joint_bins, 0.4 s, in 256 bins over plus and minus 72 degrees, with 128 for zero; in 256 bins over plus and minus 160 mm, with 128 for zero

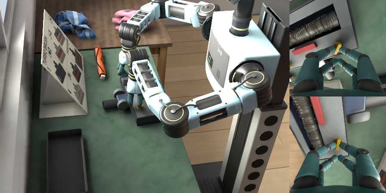R joints 68 60 -71 120 -99 95 -118, 409 -220 871, 0 0 -100, 100 -7 0, 5, tips 19 -11 130, 19 11 130, -19 7 129, -19 -6 129. L joints 72 10 -77 95 -107 100 155, 410 -37 870, 0 -1 -100, 27 96 -1, 7, tips 18 10 128, 19 -13 131, -19 -6 129, -19 6 129. Torso joints 631. Base. Camera 635 1158 1905, -16 -76 -63, -98 18 4

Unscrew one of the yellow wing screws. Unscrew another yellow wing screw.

128 128 128 128 128 128 128 52 128 122 129 128 135 128 128 136 130 128 120 130 128 128 128 128 128 128 128 55 128 133 129 128 121 130 128 121 130 128 134 130 128 128 128 128
